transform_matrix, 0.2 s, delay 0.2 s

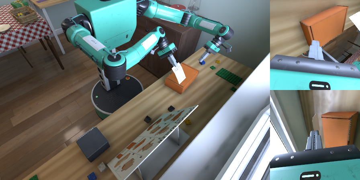R 538 132 196, 74 8 -66, -66 -8 -75, 0. L 581 366 135, -17 -56 -81, -24 -77 59, 0. Base. Camera 921 -489 804, -50 40 -77, 64 77 -2
right matrix: 0.118 -0.658 0.744 0.538 -0.993 -0.083 0.084 0.132 0.007 -0.749 -0.663 0.196; gripper: 0.000
left matrix: 0.957 -0.237 -0.166 0.581 -0.289 -0.775 -0.562 0.366 0.005 0.586 -0.810 0.135; gripper: 0.000
base: 0.000 0.000 0.000

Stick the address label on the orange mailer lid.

right matrix: 0.135 -0.653 0.745 0.521 -0.991 -0.091 0.100 0.221 0.002 -0.752 -0.659 0.192
left matrix: 0.957 -0.237 -0.166 0.581 -0.289 -0.774 -0.563 0.366 0.005 0.586 -0.810 0.135
